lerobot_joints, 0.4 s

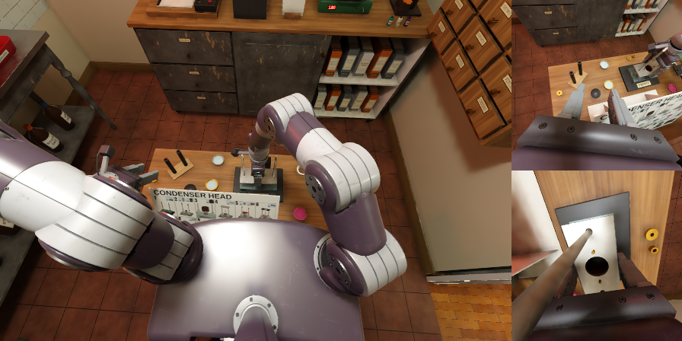R joints -29 52 36 72 5 23 114, 406 16 102, -6 0 -100, 100 1 -6, 71. L joints 68 2 47 119 78 45 16, 296 353 316, 64 -26 -72, -39 -92 -1, 44. Torso joints 836. Base. Head 3 63. Camera 5 5 932, 45 2 -89, 5 -100 0
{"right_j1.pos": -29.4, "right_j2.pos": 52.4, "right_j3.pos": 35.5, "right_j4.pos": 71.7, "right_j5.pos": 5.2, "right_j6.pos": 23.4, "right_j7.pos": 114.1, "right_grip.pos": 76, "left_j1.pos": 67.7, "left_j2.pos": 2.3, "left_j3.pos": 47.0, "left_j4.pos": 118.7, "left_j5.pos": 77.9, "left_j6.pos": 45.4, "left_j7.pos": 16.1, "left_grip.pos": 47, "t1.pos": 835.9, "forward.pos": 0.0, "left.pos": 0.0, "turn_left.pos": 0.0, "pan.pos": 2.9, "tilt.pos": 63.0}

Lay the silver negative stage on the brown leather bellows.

{"right_j1.pos": -29.4, "right_j2.pos": 52.4, "right_j3.pos": 35.5, "right_j4.pos": 71.7, "right_j5.pos": 5.1, "right_j6.pos": 23.5, "right_j7.pos": 114.2, "right_grip.pos": 89, "left_j1.pos": 67.7, "left_j2.pos": 2.3, "left_j3.pos": 47.0, "left_j4.pos": 118.7, "left_j5.pos": 78.0, "left_j6.pos": 45.3, "left_j7.pos": 16.1, "left_grip.pos": 47, "t1.pos": 835.9, "forward.pos": 0.0, "left.pos": 0.0, "turn_left.pos": 0.0, "pan.pos": 2.9, "tilt.pos": 62.9}
